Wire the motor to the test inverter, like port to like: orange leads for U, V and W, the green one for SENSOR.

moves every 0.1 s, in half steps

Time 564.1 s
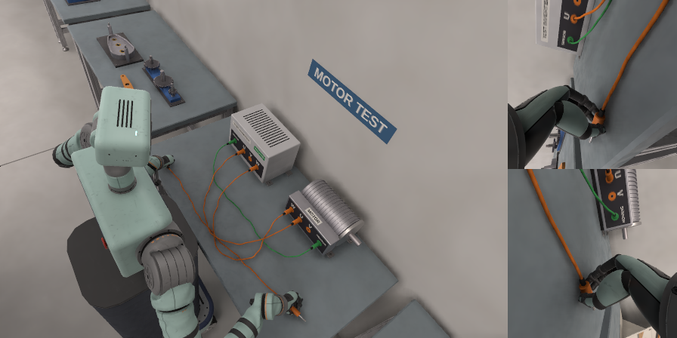C551 R574797330542587474567490574015t512522605i518550606m504550606e493744271 L437797484476588541425510435015t511477605i518449606m503451606e358744446

R500496502498498500500t502515496i500490496m500495498 L502496500500504500500t501497499i500504499m500502499
R498490504498494500500t502518494i499488495m500494497 L504488496500510502500t501489498i500505498m500505499
R495476509498490500500t502515496i499491497m500496499 L513474495500516504500t502483496i499507497m500506498
R494464515496484500500t502512497i499493498m500497499 L521462494500522504500
R494458521494480501500i500492497 L531456493502528504500t501486496i499508497
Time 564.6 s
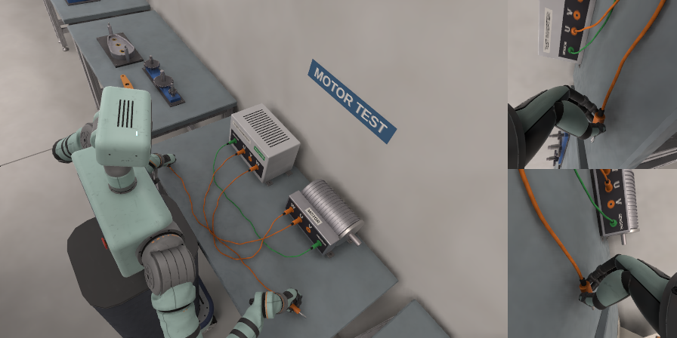C551 R573792332544586476561491579012t512524604i517549606m503549605e495740268 L440792483479588544418508444012t512476605i518450606m503452606e357741451

R495458530494476501500 L539456492501532506500m501506498e512480552
R496460538494474501500t501512497 L547460493501534508500e524482559
R497460546494472501500t501514496i499491497m501496498 L555464494499534508500t501486496i500509497e532486560
R499462548494472501500t501513496 L559464496499534508500t501484495i500510496m500507497e540488561
R499462548494472501500t502515496 L557464496499534508500t501482494
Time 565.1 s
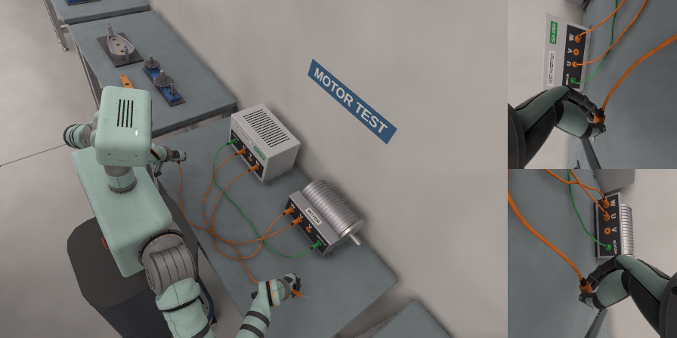C551 R572782343549585482539497592012t512524604i517549606m504549605e507730266 L454781481488586550404502473012t512476605i518451606m503452606e364737466

R498462550494470501500t502516495i500489496m500495498 L557466496499536506500t501481494i499511496m501508496
R496464550494470501500t502517495 L557466496501536506500
R496468550494470501500 L559470496501534508500
R498474552494470501500 L561474495499534506500
R498482554494470501500 L565482495500536504500
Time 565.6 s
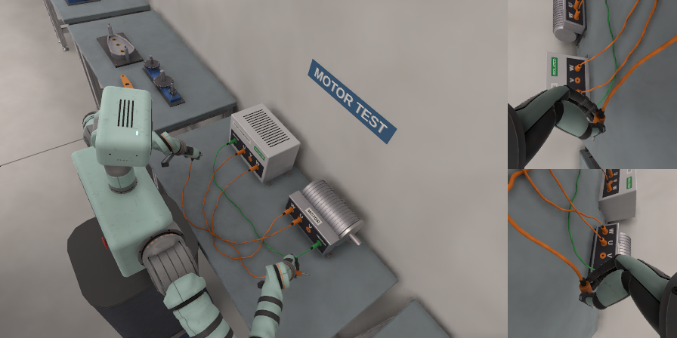C551 R572774357553584490512504599012t512524604i519549606m504549605e521721271 L471773480499585553400495506012t512476605i519451605m504452606e378733480

R498490558496470500500 L567490495500536504500
R497496560498470500500 L569496494500536502500
R495498560498470500500 L569498494500536502500
R495500560496470500500 L569500496500536502500
R495500560496470500500 L571502494500536502500
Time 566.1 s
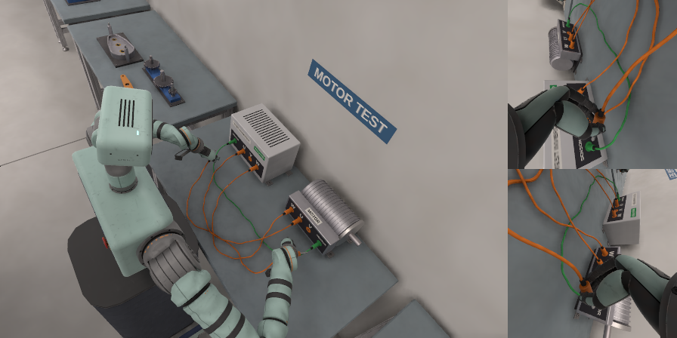C551 R571773374554584502484508598012t512524604i519549606m504549605e532722282 L491773479514585551408491539012t512476605i519451605m504452606e395731489

R495500560498470500500 L571500494500536500500
R498502558498470498500 L569500494500536500500
R501508548498472498500 L565506497500536502500
R506514539496476500500 L558512500500534502500
R509520529496478500500 L546518503502530502500
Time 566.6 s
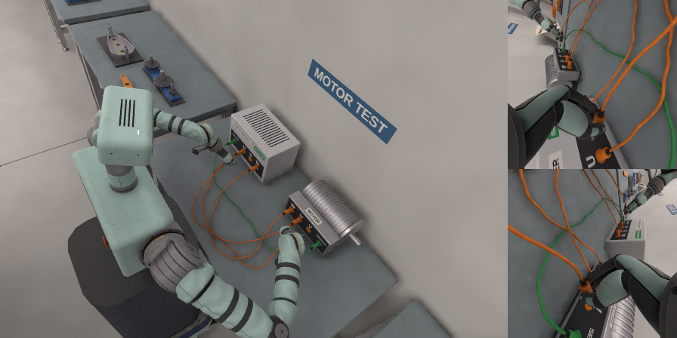C551 R572776389553584514458512590012t512524604i519549606m504549605e539723295 L510775478528585545427489567012t512476605i519451605m504452606e412728493

R512526519498480500500 L535524508502528502500
R513526511498484500500 L525528511500526502500
R511522509498488500500t503517495 L517526510500520502500
R508516505498492500500t503514496i498491497 L509518507502514502500
R504508502498494500500t503512497i499492497m500496498 L504510504502508500500t502484495i499508497
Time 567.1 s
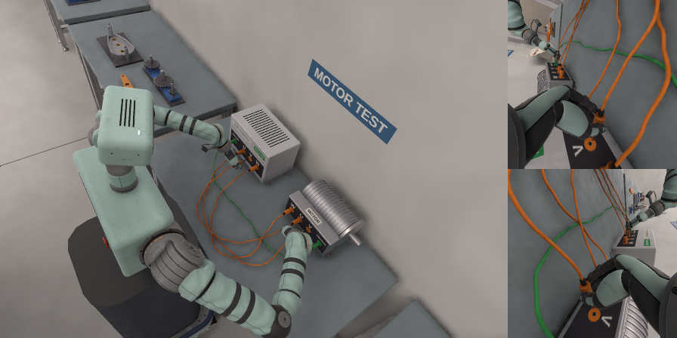C551 R576783393551584519446514583012t512524604i518549606m504549605e541725301 L518783480535585539443486581012t512476605i518451605m504452606e420727493

Ri499492497 L502502500500504500500t502486496i499506498m499507497
hold
hold
L498498500
hold
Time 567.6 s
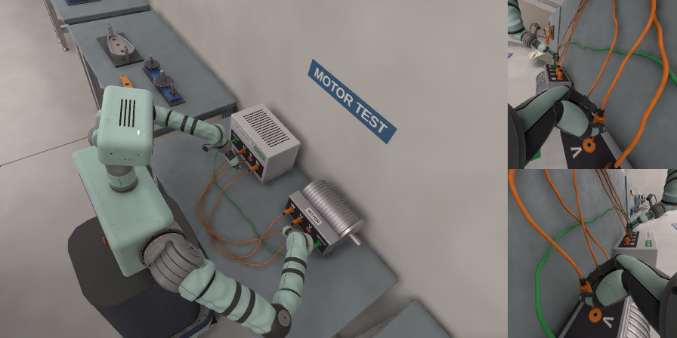C551 R576784393550584520445514582012t513524605i518549606m504549605e541725302 L518784480536585538445486582012t512476605i518450606m503452606e421727493

hold
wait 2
L496496498
R496496498 L494496497t500486496i499507497
L496496498
hold
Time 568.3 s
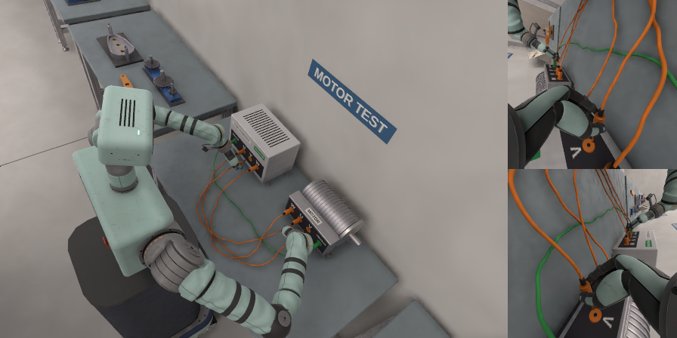C551 R576784393550584520445514582012t513524605i518549606m504549605e541725302 L518784480536585538445486582012t512476605i518450605m503452606e421727493

hold
R502496502 L500496500500504500500
R506496505500500502500 L504496502500508498500
R509498507498500504500 L507496507500512498500
R511498507496500504500t501513496m500497499 L509496509502512498500
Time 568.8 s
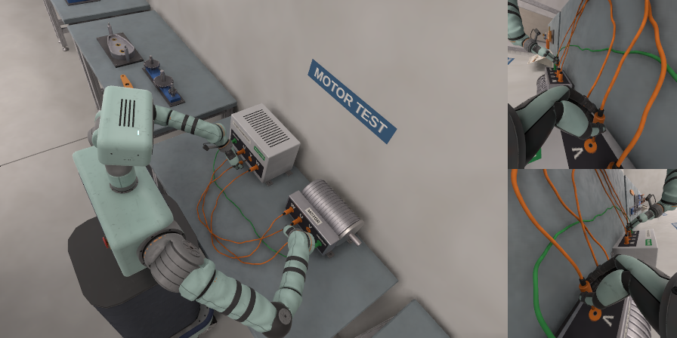C551 R577784394549585519444514582012t513524605i518549606m504549605e542725304 L519783481538585536450486585012t512476605i517450605m502452606e422726493

R511496507 L509498507
R509496507500500502500 L509498505500502500500
R507496507 L508496505t499486496i500507498m501507496
R507496507 L506496505
R506496505 L506496505
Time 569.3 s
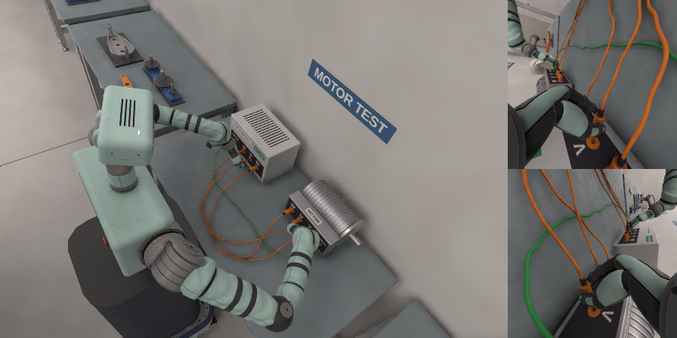C551 R580784397547586518444514582012t513524604i518549606m503549605e543725308 L522783483540585535452486587012t511476605i518450605m503452605e425726493

R504496502 L504496502
hold
hold
hold
R502496500t501518494i499487495m500494497 L500496502t500480493i499511496m501509495
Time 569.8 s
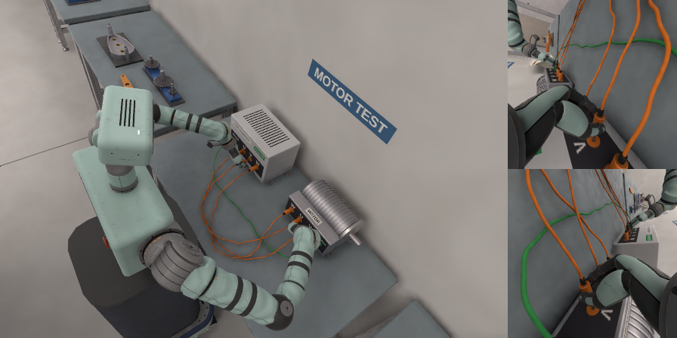C551 R581784397548586518444514582012t513524604i518549606m503549605e543725308 L523783483540585536452486587012t511476605i518450605m503452605e425726492

R506496501t502525490i499483492m500492496 L504498504t501474489i499515493m501511494
R508498505 L507498507t501473489i499515493
R511498507t503526489i498482492m501491496 L511498509
R513498510 L515498510i499515494m502511494
R517498512t503529487i496481491m501490496 L517498512t502470488i499517493m502512494
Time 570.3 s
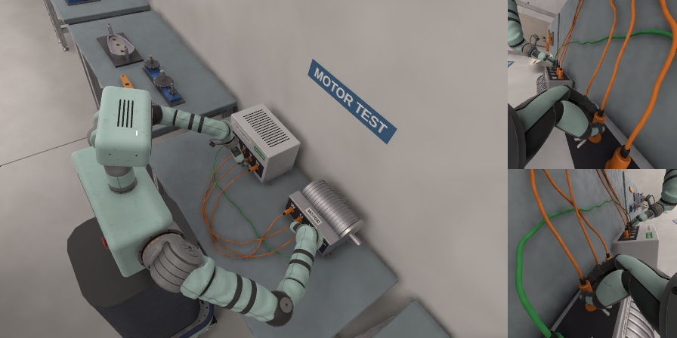C551 R584784399548586518444514582011t513525604i519549606m504549605e544725311 L525783485540585535452486587011t512475605i518451605m504452605e428726492

R519500512t503532485i497478489m500489495 L517500512t502467485i499519491m501513493
R519500512t503534483i497475488m500488495 L519500514t502465482i497521489m500514492
R523500513 L522500517i498522489
R526500517 L524500519m503515492
R524502517i497475487m501488494 L522502517t500466483m500515492
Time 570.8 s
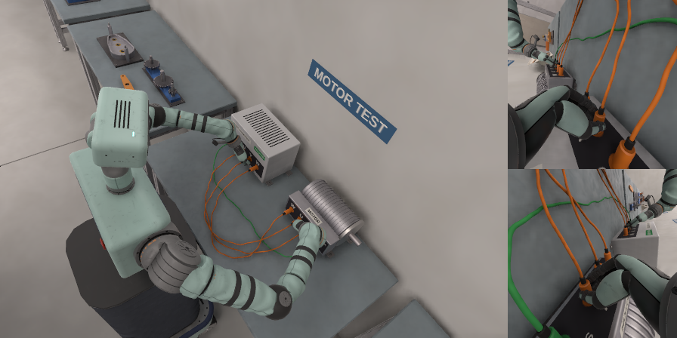C551 R587784401547586518444514582010t514525604i518548606m503548605e544726316 L528783487540585535452486587010t513474604i517450605m503452605e432727490

R521502510 L519502514
Lt504465482i499523488m501513494
hold
hold
hold
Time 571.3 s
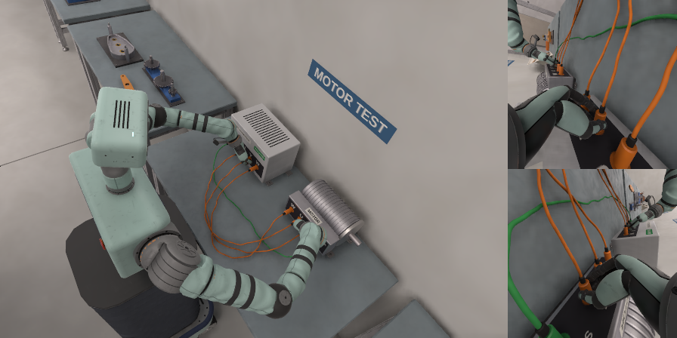C551 R587784401548586518444514582010t515525604i519548606m504548605e544726317 L529783488540585535452486587010t516474604i518450605m500453605e433727490

R509500505 L505502507
R502500500 L500500502t500466482i498524488
R496498498 L496500498
R492496495 L492498495
R492496495 L491498495
